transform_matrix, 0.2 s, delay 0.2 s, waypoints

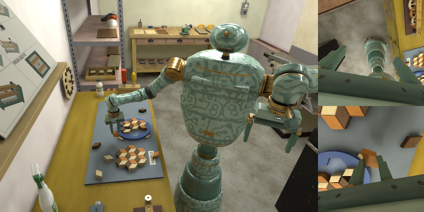R 197 -544 106, 0 0 -100, 70 -71 0, 29. L 481 200 502, 0 0 -100, 0 -100 0, 110. Base. Camera 1087 69 935, -80 -30 -52, -37 93 4
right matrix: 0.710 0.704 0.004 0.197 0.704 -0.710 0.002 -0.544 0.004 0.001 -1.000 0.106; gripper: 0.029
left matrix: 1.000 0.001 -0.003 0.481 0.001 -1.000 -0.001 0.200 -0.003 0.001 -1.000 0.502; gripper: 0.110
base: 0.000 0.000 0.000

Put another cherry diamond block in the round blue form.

right matrix: 0.626 0.780 -0.003 0.145 0.780 -0.626 -0.004 -0.540 -0.005 0.001 -1.000 0.105; gripper: 0.021
left matrix: 1.000 0.001 -0.001 0.481 0.001 -1.000 0.000 0.200 -0.001 0.000 -1.000 0.502
